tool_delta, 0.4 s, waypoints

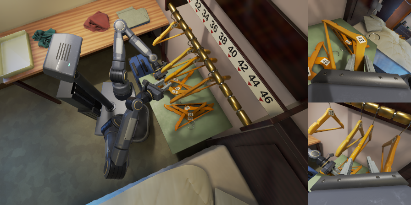R 35 722 356, 71 30 64, 71 -35 -61, 44. L 54 1041 500, 47 47 -75, -66 -38 -65, 28. Base. Camera 1966, -4 95 32, 100 4 0

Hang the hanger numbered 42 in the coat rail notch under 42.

R428475484519517465493 L514527490459493516472 B500500500
